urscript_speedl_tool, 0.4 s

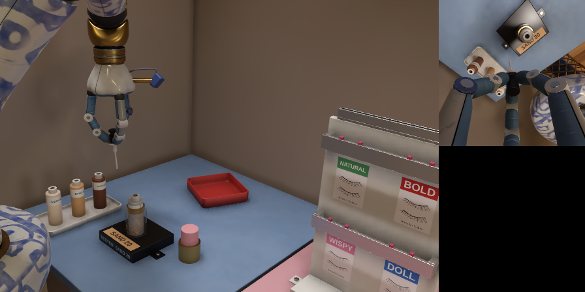R -203 311 863, 0 100 0, -42 0 -91, 13, tips 0 -13 145, 13 7 146, -13 7 146. Base. Camera 543, 1 35 94, 100 -4 0

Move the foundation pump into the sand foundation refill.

speedl(in_tool([-0.213, -0.032, 0.069, 0.00, 0.00, 0.00]), a=5)
rq_move(255)
set_thumb([0.000, 0.000, 0.000])
set_index([0.000, 0.000, 0.000])
set_middle([0.000, 0.000, 0.000])
set_base([0.000, 0.000, 0.000])
